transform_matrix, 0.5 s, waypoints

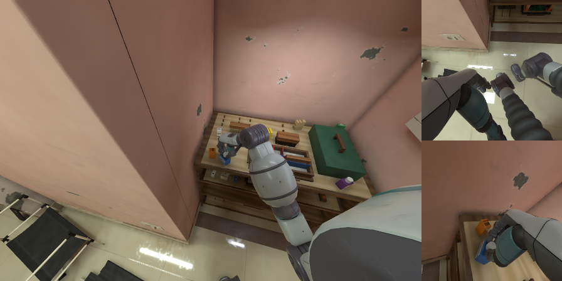R 581 -271 842, 0 0 -100, 97 23 0, 15, tips 22 41 152, 34 76 154, 9 77 154. L 74 144 673, -78 -5 -63, -63 -3 78, 119, tips 21 14 152, 30 -130 154, 6 -130 154. Base. Camera 169 -28 1477, 62 -24 -75, -36 -93 0
right matrix: -0.231 0.973 0.000 0.581 0.973 0.231 0.003 -0.271 0.003 0.001 -1.000 0.842; gripper: 0.015; thumb: 0.022 0.041 0.152; index: 0.034 0.076 0.154; middle: 0.009 0.077 0.154
left matrix: 0.053 -0.629 -0.776 0.074 -0.999 -0.027 -0.046 0.144 0.008 0.777 -0.630 0.673; gripper: 0.119; thumb: 0.021 0.014 0.152; index: 0.030 -0.130 0.154; middle: 0.006 -0.130 0.154
base: 0.000 0.000 0.000

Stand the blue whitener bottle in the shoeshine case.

right matrix: -0.124 0.992 -0.001 0.576 0.992 0.124 0.004 -0.279 0.004 0.000 -1.000 0.871; gripper: 0.000; thumb: 0.023 0.051 0.149; index: 0.033 0.070 0.153; middle: 0.009 0.072 0.152
left matrix: 0.052 -0.628 -0.776 0.074 -0.999 -0.024 -0.047 0.144 0.011 0.777 -0.629 0.673
base: -0.001 0.001 0.000
